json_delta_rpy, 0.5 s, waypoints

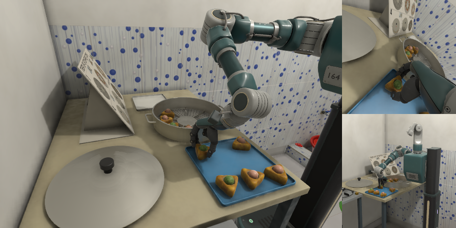R 503 -96 830, 8 -2 -100, 23 -97 4, 45, tips 15 16 125, 24 76 126, 7 75 126, -10 40 66, -21 39 59. Base. Camera 787 320 1194, -34 -83 -45, -93 37 3

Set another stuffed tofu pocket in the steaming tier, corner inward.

{"arm": {"position": {"x": -0.1, "y": -0.6, "z": 33.6}, "grip": 0.30, "thumb": {"thumb_x": 1.0, "thumb_y": 5.1, "thumb_z": -1.6}, "index": {"index_x": 0.0, "index_y": -3.4, "index_z": -1.2}, "middle": {"middle_x": 0.0, "middle_y": -3.3, "middle_z": -0.7}, "ring": {"ring_x": 0.0, "ring_y": 0.5, "ring_z": -4.0}, "little": {"little_x": 0.9, "little_y": 1.1, "little_z": -3.8}}, "base": {"forward": 0.0, "left": 0.2, "turn_left": 0.0}}
